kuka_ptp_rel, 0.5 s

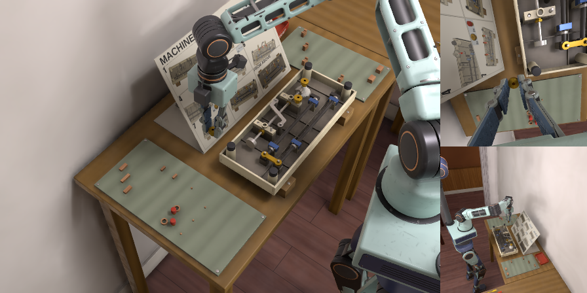R joints 59 64 78 108 -69 71 -37, 499 -57 132, 1 0 -100, -99 17 -1, 20. Torso joints 442. Base. Camera 160 663 1093, 25 -56 -79, -92 -40 -1

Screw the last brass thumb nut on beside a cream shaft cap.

PTP_REL {A1 19.27, A2 -0.34, A3 7.31, A4 13.19, A5 -0.98, A6 1.25, A7 -24.37}
GRIP(0.0)
